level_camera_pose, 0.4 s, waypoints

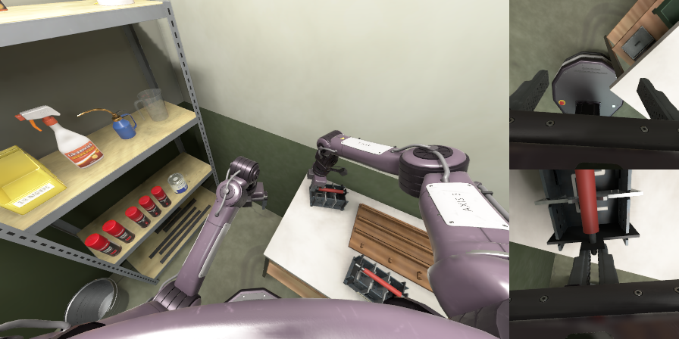R 279 675 467, 0 100 0, -16 0 -99, 9. L -28 569 308, 0 100 0, 100 0 6, 110. Base. Camera 1452, 0 76 65, 100 0 0
R570669367500600500484500401009 L493642327500600500600500506110 B500500500

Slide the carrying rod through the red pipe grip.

R570668367500600500484500401023
